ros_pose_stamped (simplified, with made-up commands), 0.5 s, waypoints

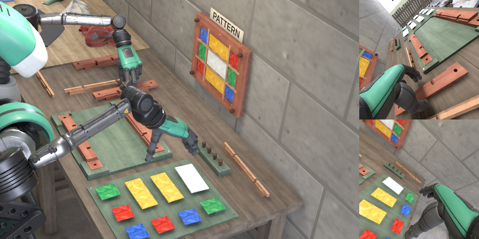R 432 -412 231, 0 0 -100, 100 0 0, 96, tips 15 -12 123, 21 106 124, 4 106 125, -13 107 122, -28 104 102. L 600 229 38, 1 0 -100, 0 100 0, 55, tips 15 -12 125, 23 -82 125, 7 -82 126, -10 -40 66, -21 -39 60. Base. Camera -173 -1449 1159, 43 71 -57, 88 -48 7
right_pose: {position: {x: 0.4316, y: -0.4116, z: 0.2312}, orientation: {x: 0.707, y: 0.707, z: 0.000, w: 0.000}}
right_gripper: {position: 0.0960}
right_thumb: {thumb_x: 0.0149, thumb_y: -0.0120, thumb_z: 0.1231}
right_index: {index_x: 0.0211, index_y: 0.1056, index_z: 0.1242}
right_middle: {middle_x: 0.0039, middle_y: 0.1063, middle_z: 0.1253}
right_ring: {ring_x: -0.0126, ring_y: 0.1067, ring_z: 0.1216}
right_little: {little_x: -0.0281, little_y: 0.1044, little_z: 0.1022}
left_pose: {position: {x: 0.6001, y: 0.2286, z: 0.0384}, orientation: {x: 0.002, y: 1.000, z: -0.001, w: 0.003}}
left_gripper: {position: 0.0552}
left_thumb: {thumb_x: 0.0146, thumb_y: -0.0117, thumb_z: 0.1246}
left_index: {index_x: 0.0235, index_y: -0.0817, index_z: 0.1253}
left_middle: {middle_x: 0.0068, middle_y: -0.0820, middle_z: 0.1257}
left_ring: {ring_x: -0.0098, ring_y: -0.0400, ring_z: 0.0660}
left_little: {little_x: -0.0213, little_y: -0.0386, little_z: 0.0598}
base: {forward: 0.0000, left: 0.0000, turn_left: 0.000}

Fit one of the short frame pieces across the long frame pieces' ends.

right_pose: {position: {x: 0.4319, y: -0.4114, z: 0.2309}, orientation: {x: 0.707, y: 0.707, z: 0.000, w: 0.000}}
left_pose: {position: {x: 0.5995, y: 0.2295, z: 0.0106}, orientation: {x: 0.002, y: 1.000, z: 0.003, w: -0.001}}
left_gripper: {position: 0.0374}
left_thumb: {thumb_x: 0.0147, thumb_y: -0.0199, thumb_z: 0.1246}
left_index: {index_x: 0.0235, index_y: -0.0721, index_z: 0.1253}
left_middle: {middle_x: 0.0060, middle_y: -0.0704, middle_z: 0.1258}
left_ring: {ring_x: -0.0099, ring_y: -0.0400, ring_z: 0.0660}
left_little: {little_x: -0.0209, little_y: -0.0391, little_z: 0.0595}
